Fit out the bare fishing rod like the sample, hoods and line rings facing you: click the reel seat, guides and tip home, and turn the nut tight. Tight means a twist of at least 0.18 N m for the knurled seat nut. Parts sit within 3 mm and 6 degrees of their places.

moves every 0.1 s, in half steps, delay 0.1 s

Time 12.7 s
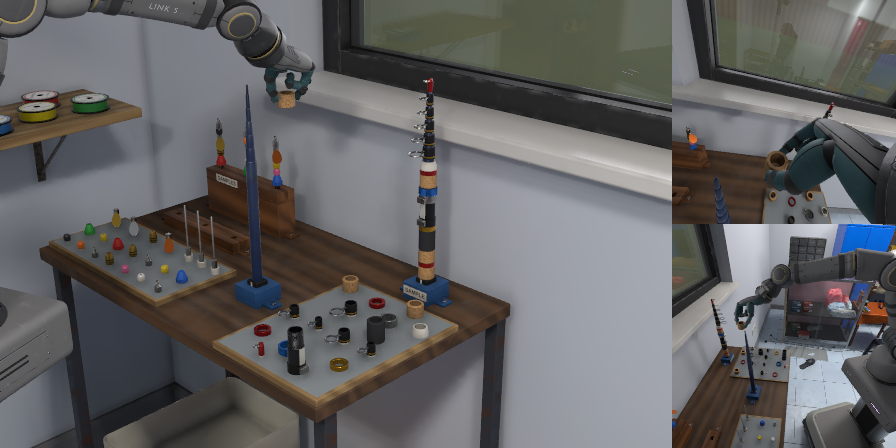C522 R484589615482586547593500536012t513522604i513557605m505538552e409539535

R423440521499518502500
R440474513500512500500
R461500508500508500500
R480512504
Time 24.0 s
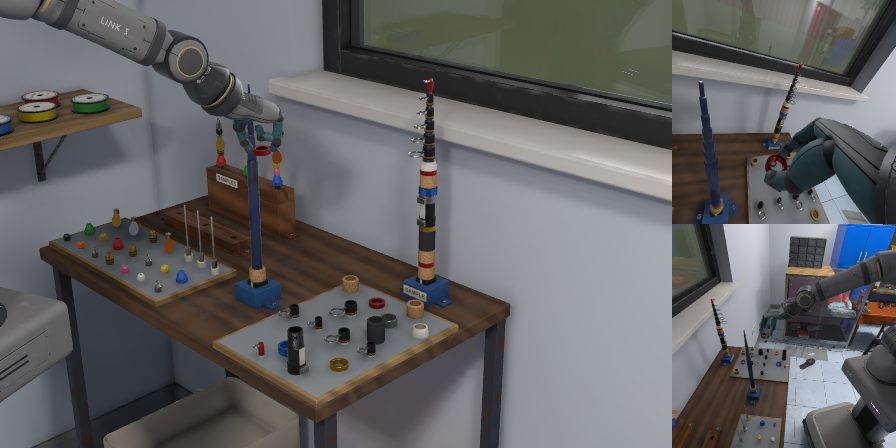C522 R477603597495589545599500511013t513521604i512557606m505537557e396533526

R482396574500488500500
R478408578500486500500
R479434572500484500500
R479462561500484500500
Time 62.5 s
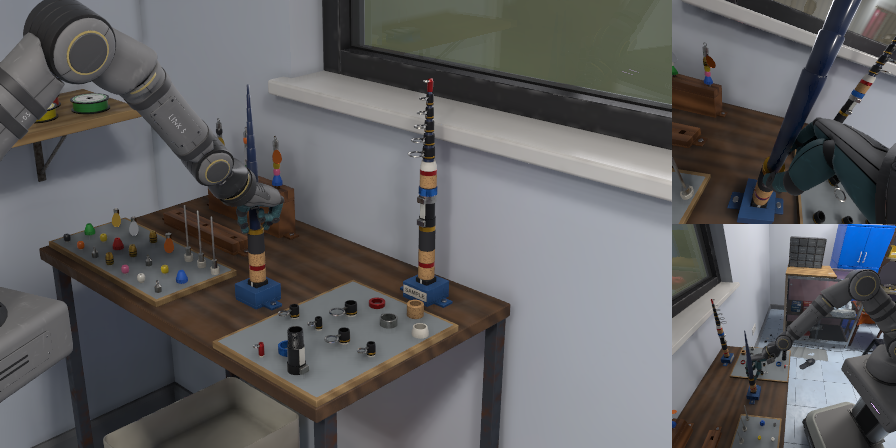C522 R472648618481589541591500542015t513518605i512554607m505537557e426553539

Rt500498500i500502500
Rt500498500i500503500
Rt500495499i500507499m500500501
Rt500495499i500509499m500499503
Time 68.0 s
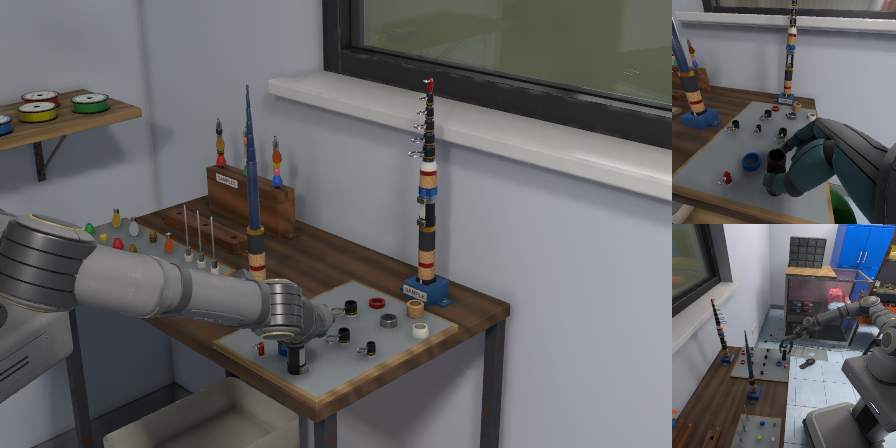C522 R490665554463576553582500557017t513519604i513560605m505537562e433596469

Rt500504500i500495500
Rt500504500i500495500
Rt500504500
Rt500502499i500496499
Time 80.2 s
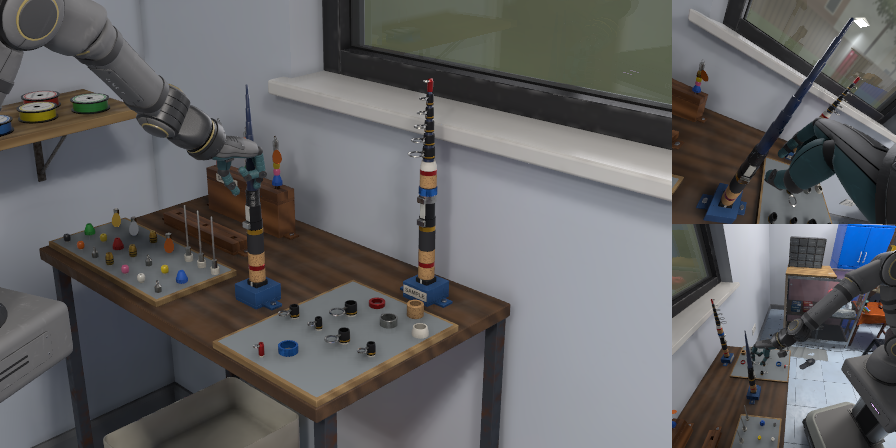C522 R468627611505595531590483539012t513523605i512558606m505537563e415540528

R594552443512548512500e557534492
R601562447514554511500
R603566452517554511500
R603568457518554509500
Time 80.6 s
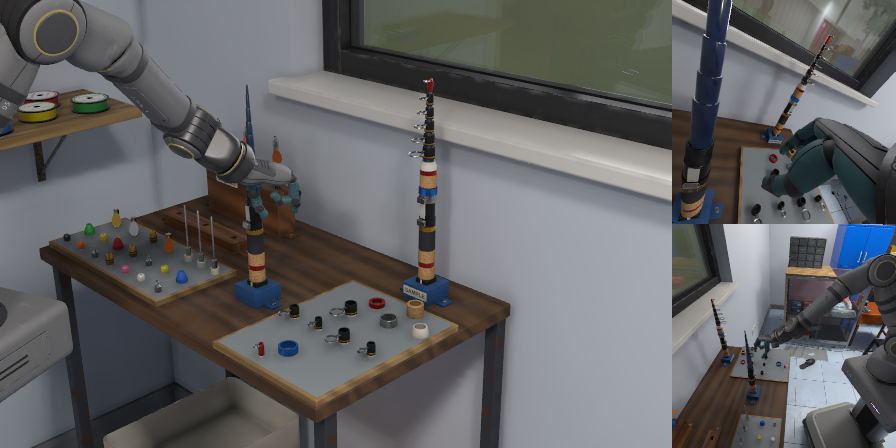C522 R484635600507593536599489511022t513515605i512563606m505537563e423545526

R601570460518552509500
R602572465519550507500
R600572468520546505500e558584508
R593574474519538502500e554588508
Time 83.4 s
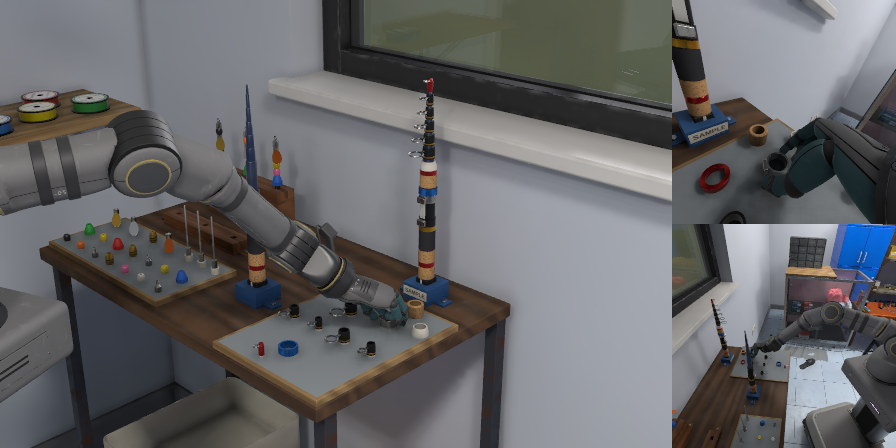C522 R524676589523584549591500458022t513515605i512564606m505537563e445588533

hold
Rt500506500i500494500
hold
Rt500506500i500493500
Rt500505500i500493500
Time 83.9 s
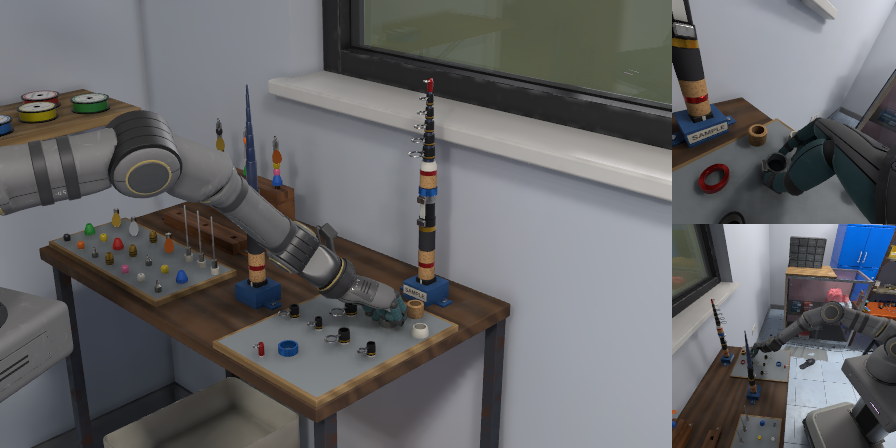C522 R525676589523584549591500458015t513520605i512559606m505537562e446588533

Rt500502499i501496499
Rt500507498i501493498m500500498
Ri501493498m500500497
Rt501509498i501492498
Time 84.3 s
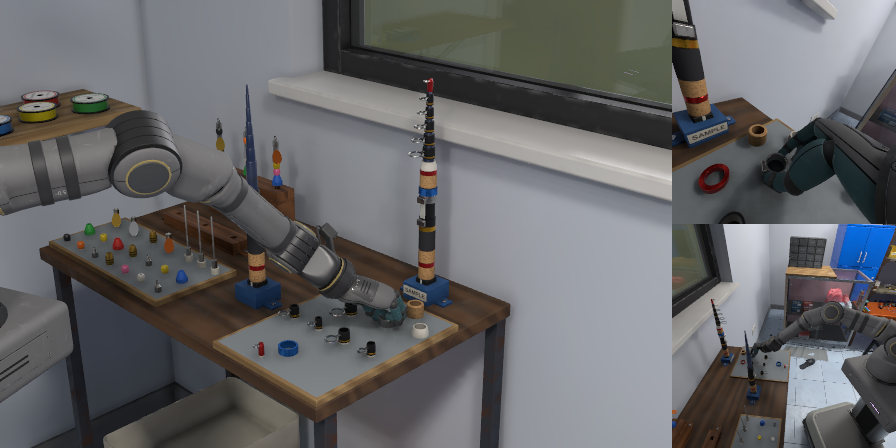C522 R525676589523584549591500458014t513520605i513557606m505537562e446588533

Rm500500497
Rt501508499m500500497
hold
Rm500500497
R500494500
R497482501
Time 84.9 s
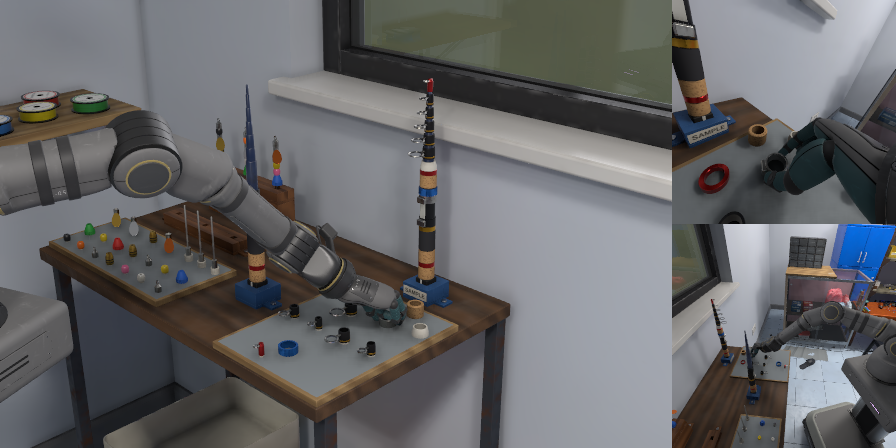C522 R525676589523584549591500458014t513520605i513557605m506537557e446588533

R495460502500494500500m500501498
R488434503500484500500
R479412503500472500500e491420463
R466392506500458500500e482404456
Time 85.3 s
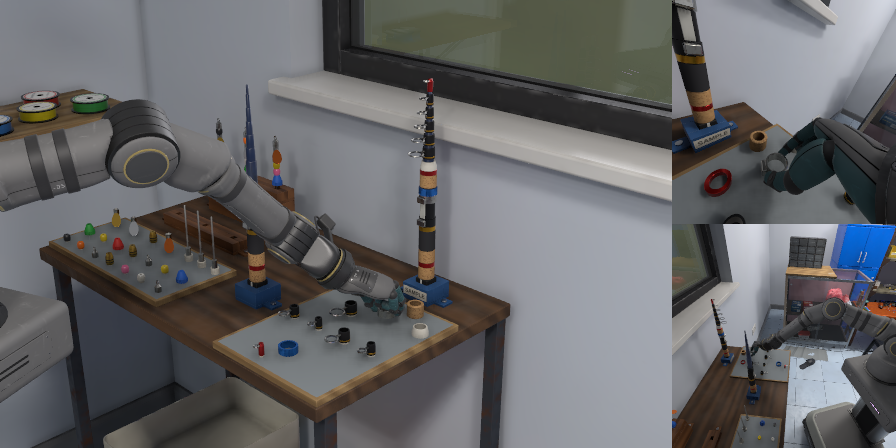C522 R524670589521584550592500461014t513520605i513557605m506538554e445583532

R459382511500450500500e471398459
R453378515499444502500
R450380520499442502500
R452376526502442501500
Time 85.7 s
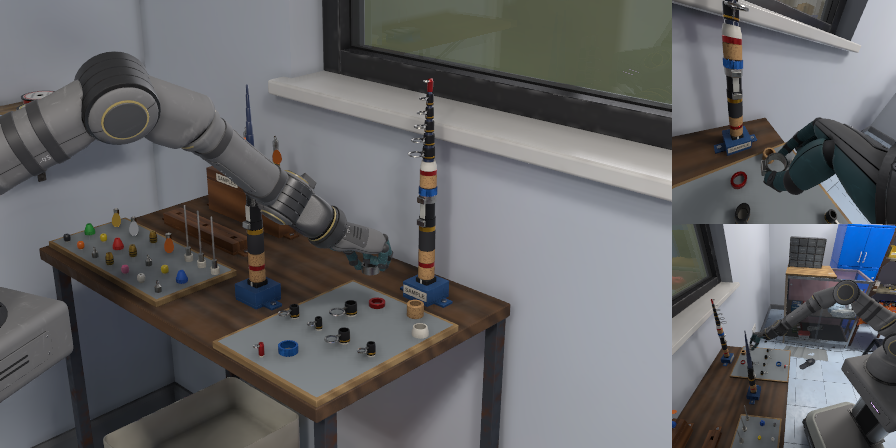C522 R517651591507584554599500487014t513520605i513557605m506538554e441566526

R450372529502442501500
R448374528502444501500
R447380532499446502500
R446384534499448502500
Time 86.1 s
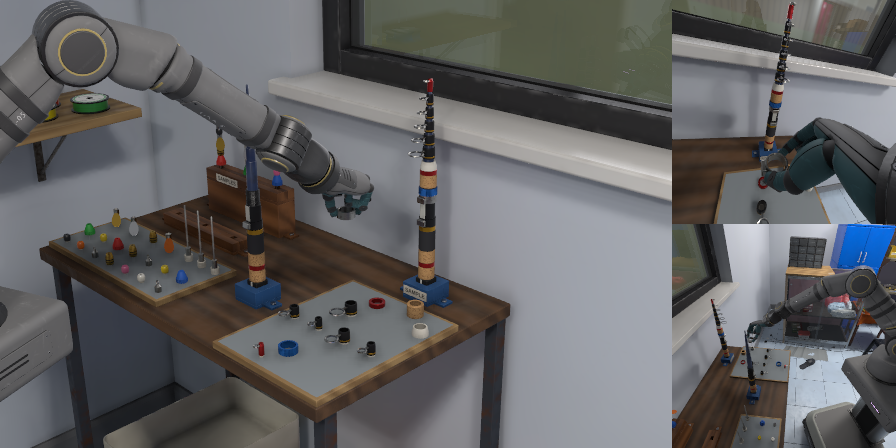C522 R508629596488584553598500522014t513520605i513557605m506538554e428552532

R446384538499448502500
R443386539500448500500
R442386541500450500500
R439390544500450500500
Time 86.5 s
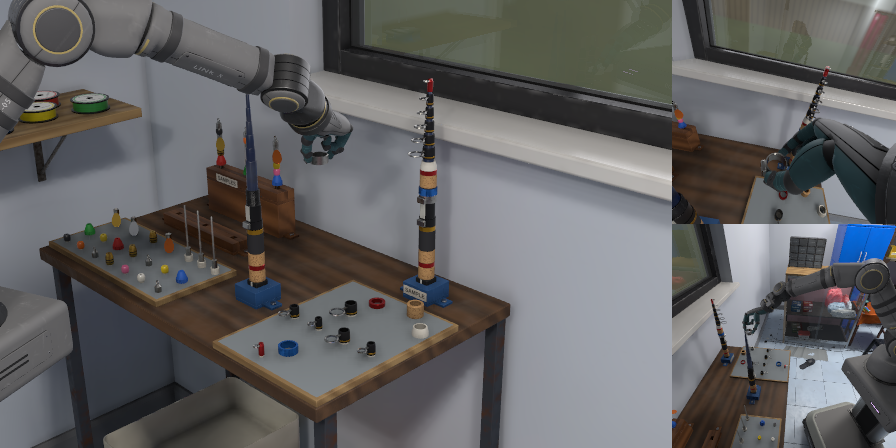C522 R498609602472584547586500551014t513520605i513557605m506538554e423547532

R433392547499452502500
R429398550499452502500
R426406551500452500500
R425420550502454501500
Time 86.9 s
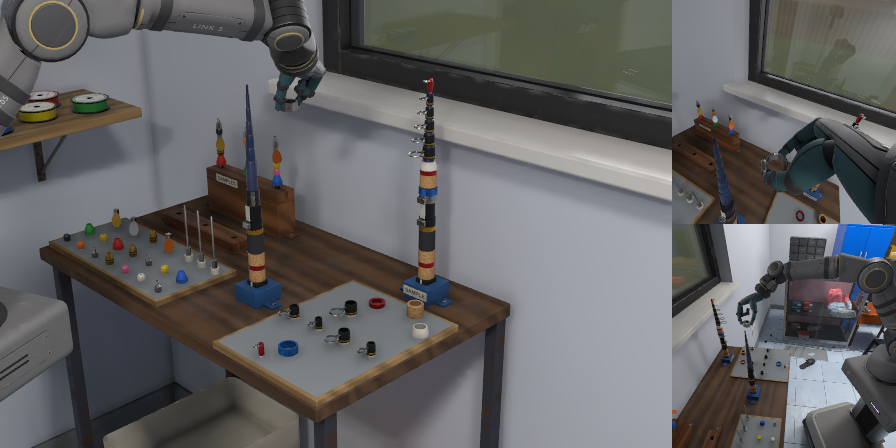C522 R486590610460584536567501574014t513520605i513557605m506538554e421546533

R430444544502460501500
R443474535501470503500
R462506524500480500500
R480532513500490500500
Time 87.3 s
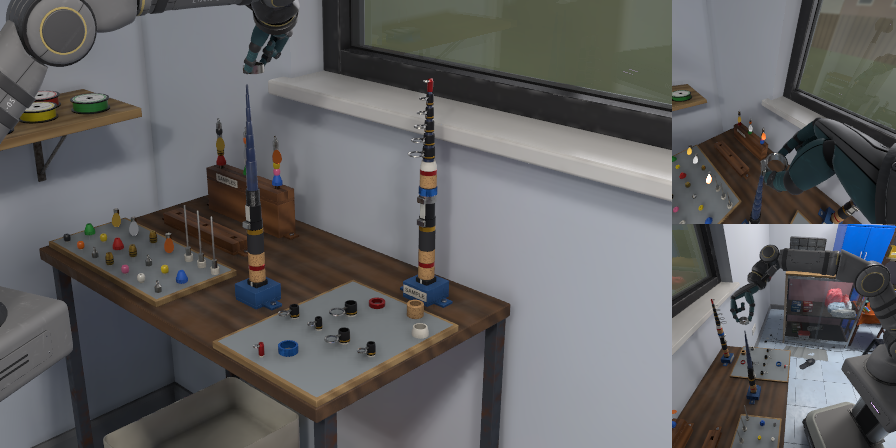C522 R473579617452584525547500588014t513520605i513557605m506538554e422548537

R490552506
R496568503
R500588500
R501608498
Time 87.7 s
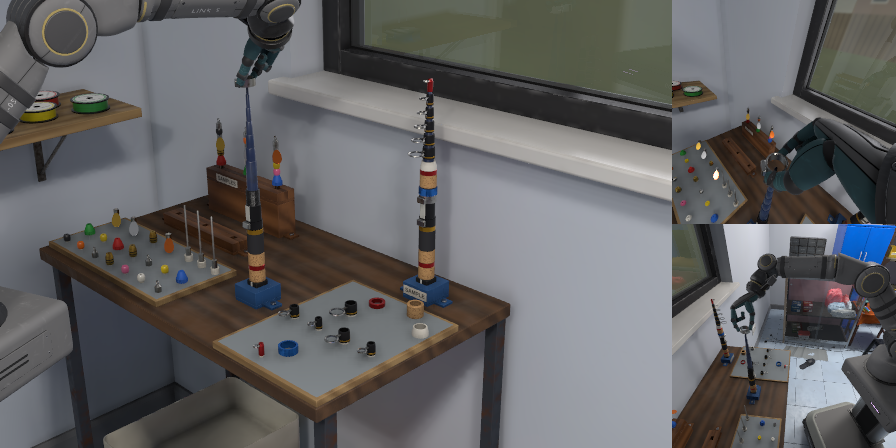C522 R471585619451584523543500590014t513520605i513557605m506538554e422548537

R501624498e514518509
R500632500e518524513
R500626500
R500612500500500500500
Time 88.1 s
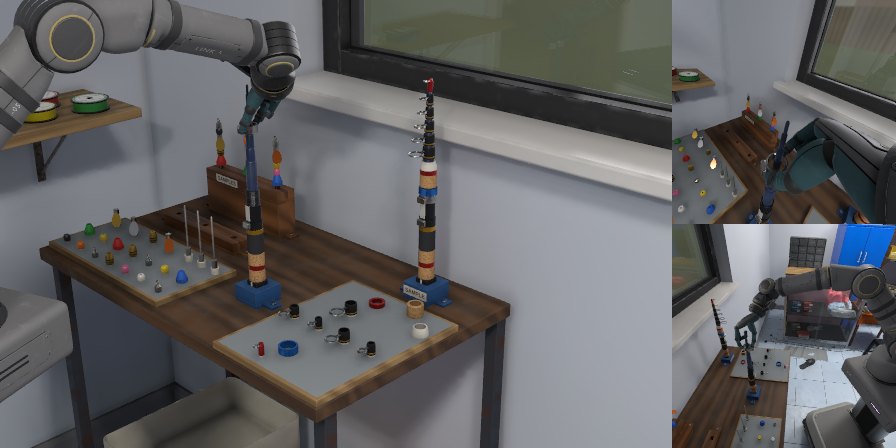C522 R471607619451584523543500590014t513520605i513557605m506538554e424551538

R501588498
R500566500
R500542500
hold
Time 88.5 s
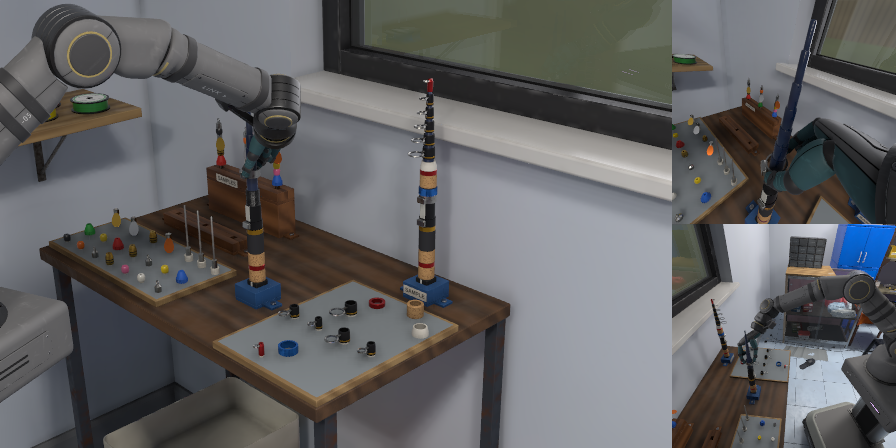C522 R471624619451584523543500590014t513520605i513557605m506538554e428556540

hold
R500500500
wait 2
R502502501
R504506502
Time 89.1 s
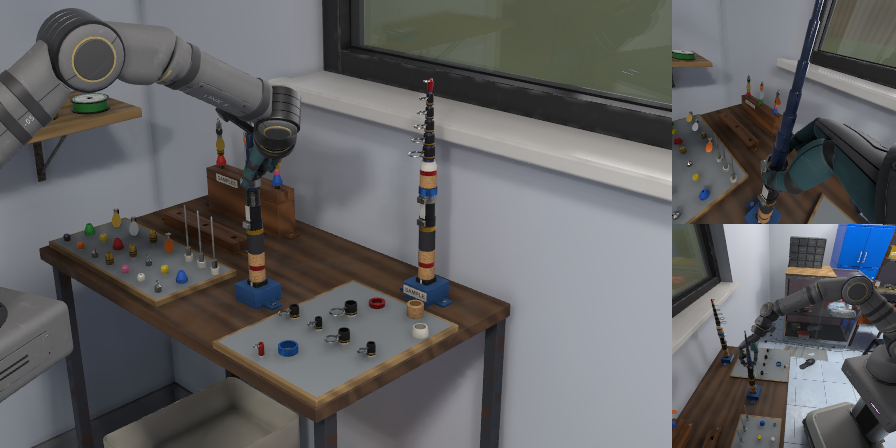C522 R471627619451584523543500590014t513520605i513557605m506538554e429557540

R504510502
R502510501
R500512500
R500516500
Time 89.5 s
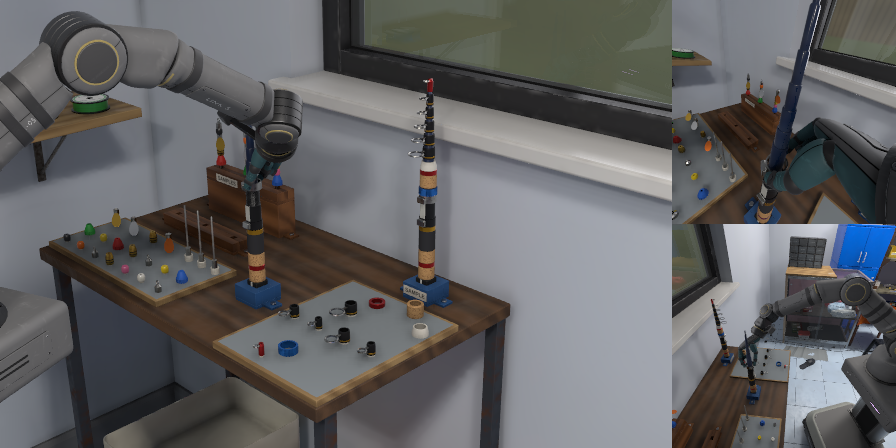C522 R471629619451584523543500590014t513520605i513557605m506538554e429558540

R500524500
R500532500
R500534500
R500526500
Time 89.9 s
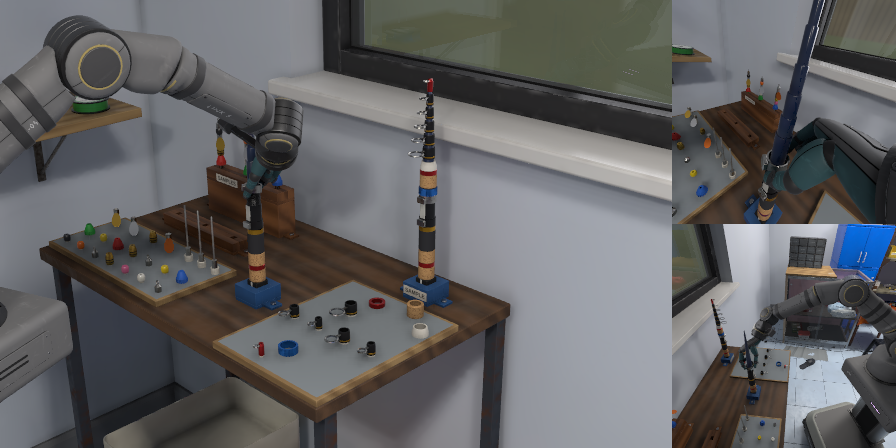C522 R471632619451584523543500590014t514520605i513557605m506538554e430559541

R500514500t499505499i500497500m500500501
Rt499503499i500499500m500499502
Rt498504499i500498500
Rt499505499i501495499
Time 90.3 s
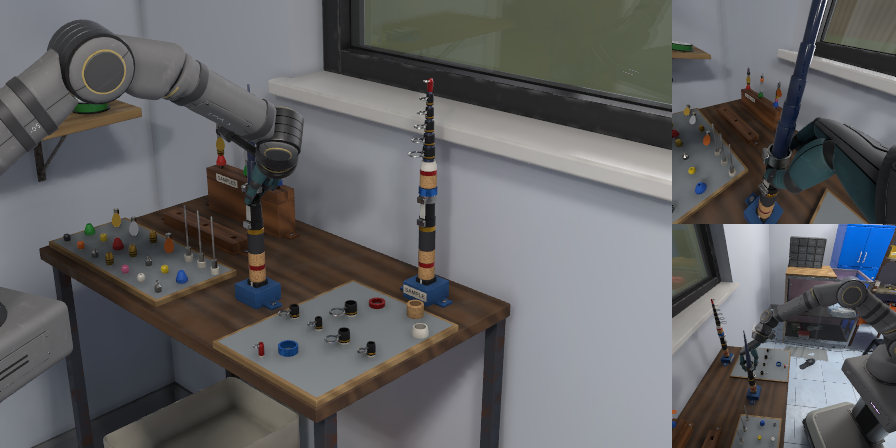C522 R471635619451584523543500590010t514523604i513555605m506537555e431560541

Rt499506499i501494499
R502502501500498500500m500501500
R501502503500482500500m500501499
R503502504500464500500
R502502505500448500500
R502502505500442500500t498505499
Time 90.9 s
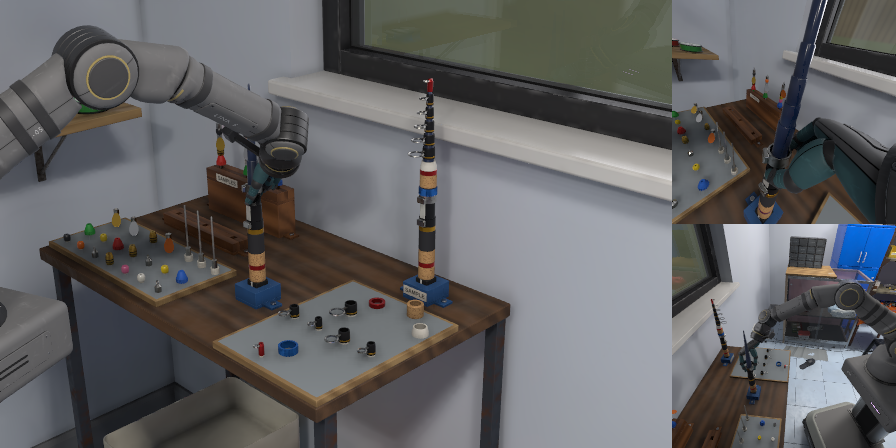C522 R471635619449584519535500594010t514523604i513555605m506538555e433564542

R500502504500446500500
R499502502498456499500
R500502500498474499500
hold
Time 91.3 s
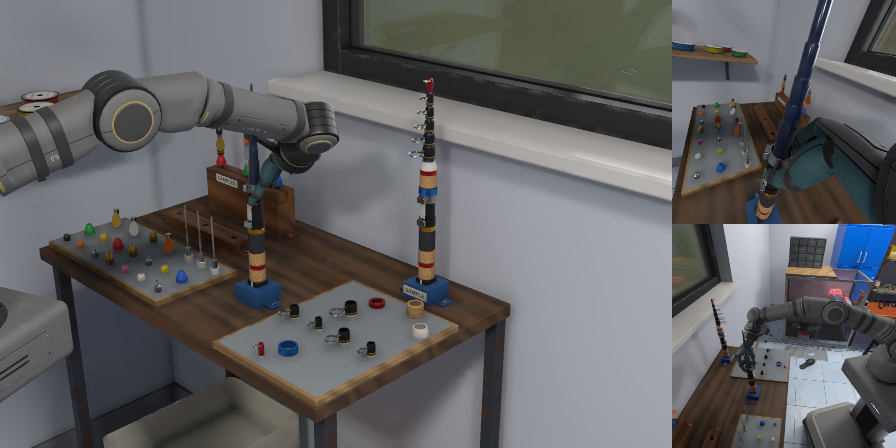C522 R471635620446584502504500600010t515523605i513554605m506538555e437580547

R498500499500496500500
hold
hold
Rt497506498i501496499m500500501
R499500502500498500500
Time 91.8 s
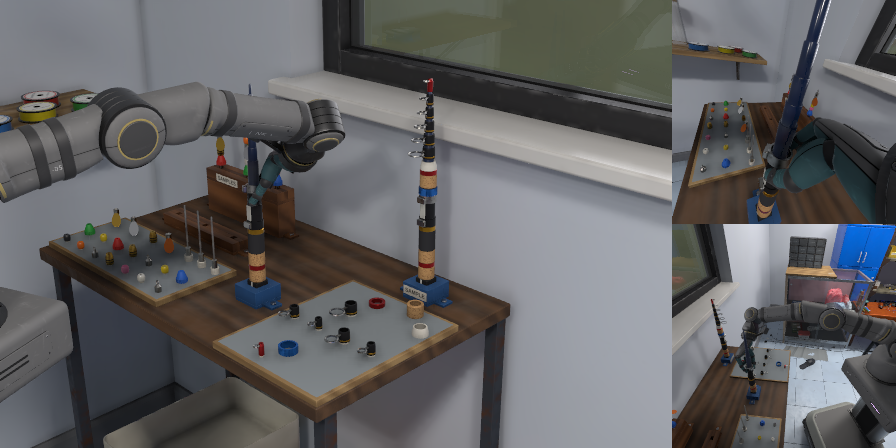C522 R471635620446584499498500600010t515523605i513554605m506538555e437584548

R499500502500488500500
R497500501500486500500
R498502499
R499500497
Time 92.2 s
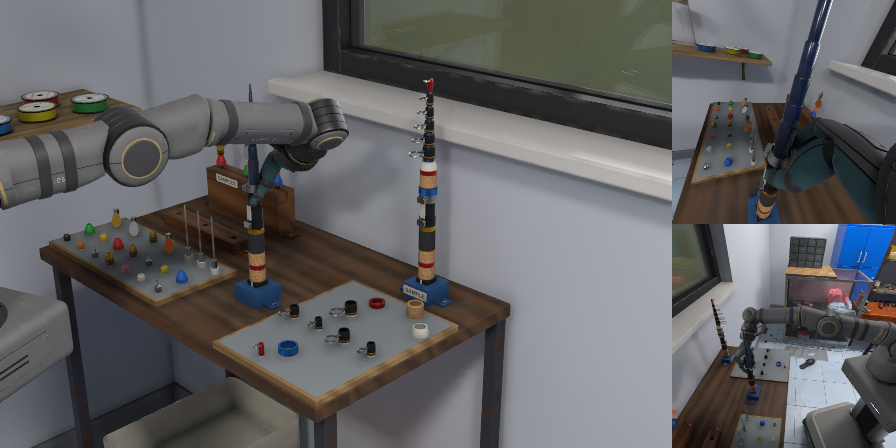C522 R471635620446584496493500600010t514523604i513554605m506538555e438591550

Re500524504
Re499520502
Re499518502
Re501514503
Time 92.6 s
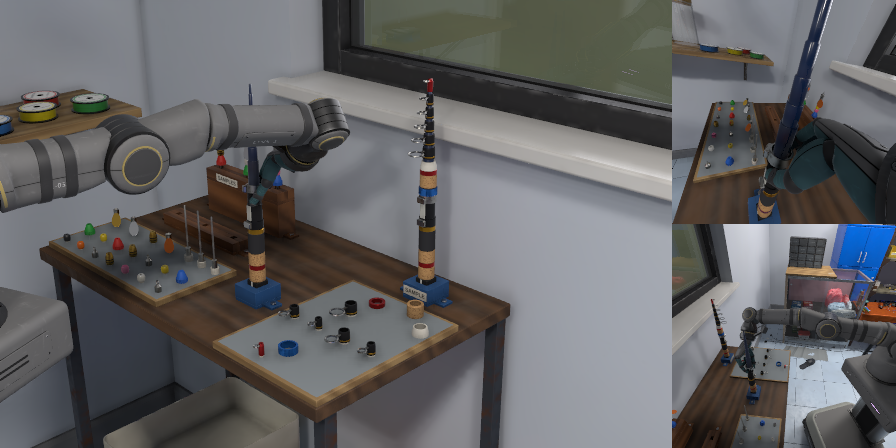C522 R471635619446584496492500600010t514523604i513555605m506538555e438593550

Re501514503
Re501512503
Rt498503499i500497499
Rt500501500i500499500
Rt500499500i500501500
Rt500498500i500502500
Ri500502500
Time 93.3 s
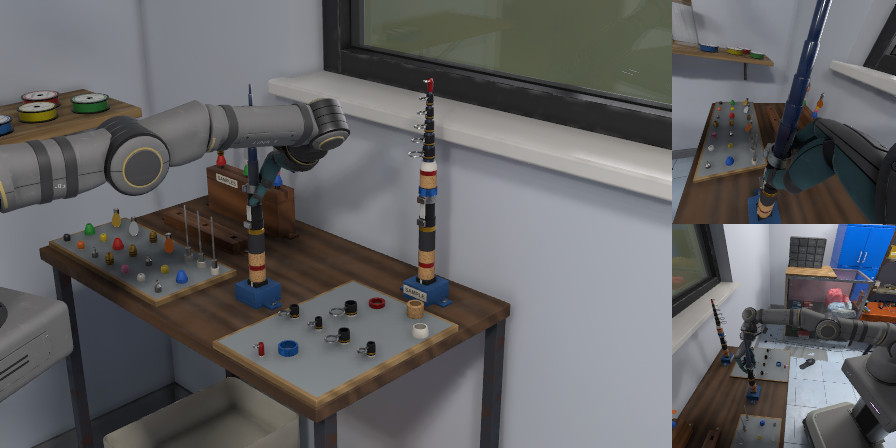C522 R471635619446584496492500600011t514522604i513555605m506538555e438594550

Rt500497500i500503500
R500498500t499493500i500508500m500499502
Rt499493500m500499504
Rt499495500m500500505
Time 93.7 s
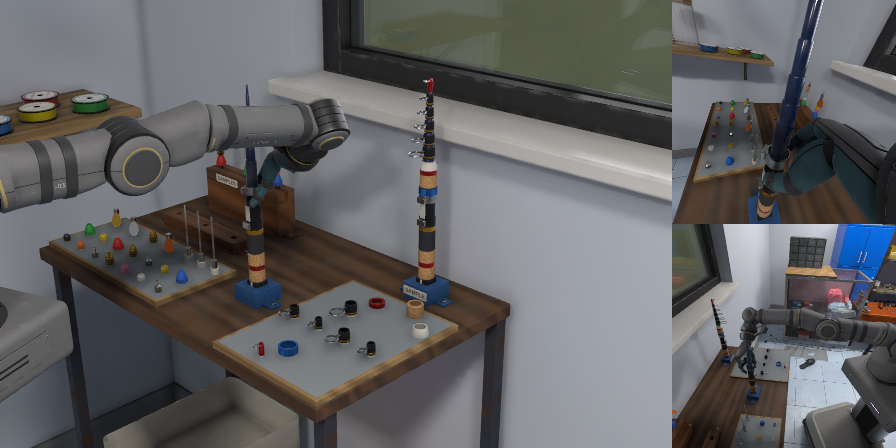C522 R471635619446584495492500600019t514517604i513561605m506537557e437594550

Rm500500504
hold
Rm500500502
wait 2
R502498501501510498500
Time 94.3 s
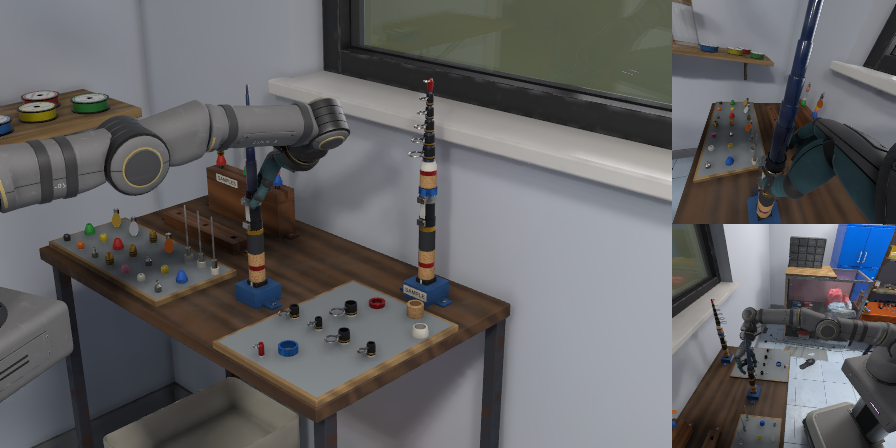C522 R471635620446584496492500600024t513514604i513565605m506537562e437594550

R500498500502522496500
R498498495500532496500
R497498492499544493500
R496500494497548492500
